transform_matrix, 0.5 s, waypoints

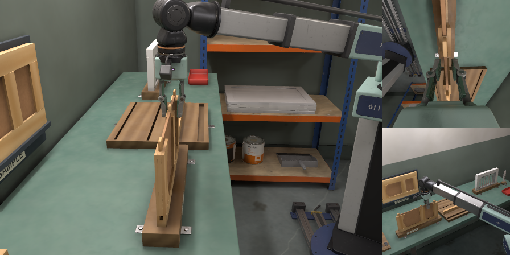R 691 -466 151, -2 -2 -100, 51 -86 0, 24. Base. Camera 1361 23 441, -78 -50 -38, -54 84 0
matrix: 0.858 0.513 -0.022 0.691 0.513 -0.858 -0.018 -0.466 -0.028 0.004 -1.000 0.151; gripper: 0.024
base: 0.000 0.000 0.000

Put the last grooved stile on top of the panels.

matrix: 0.858 0.514 -0.014 0.644 0.513 -0.858 -0.014 -0.495 -0.019 0.005 -1.000 0.220; gripper: 0.035
